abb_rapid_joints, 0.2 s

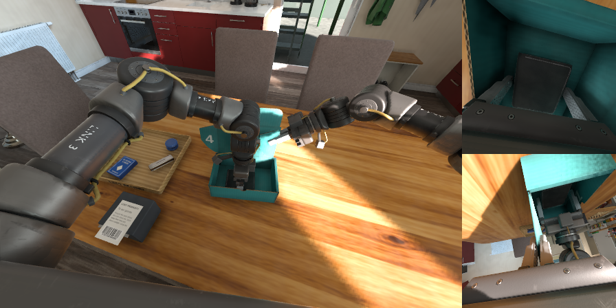R joints 84 37 -87 89 -44 30 61, 574 -82 923, -6 82 -57, -100 -6 3, 6. L joints 95 -1 -114 89 -67 6 90, 494 14 780, 0 0 -100, 100 0 0, 103. Torso joints 649. Base. Camera 128 9 1343, 66 8 -75, 11 -99 0
T_ROB_R: MoveAbsJ [84.0,36.9,-87.2,89.2,-44.4,30.2,60.6], vmax, fine, tool0;
T_ROB_R: g_MoveTo 6.3;
T_ROB_L: MoveAbsJ [95.0,-0.8,-113.6,88.9,-66.5,5.6,90.1], vmax, fine, tool0;
T_ROB_L: g_MoveTo 102.6;
Set_torso [649.3];
Set_base [0.0,0.0,0.0];

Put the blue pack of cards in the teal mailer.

T_ROB_R: MoveAbsJ [84.1,36.8,-87.2,89.1,-44.5,30.1,60.6], vmax, fine, tool0;
T_ROB_R: g_MoveTo 0.0;
T_ROB_L: MoveAbsJ [100.9,0.5,-111.0,92.6,-68.7,10.1,92.1], vmax, fine, tool0;
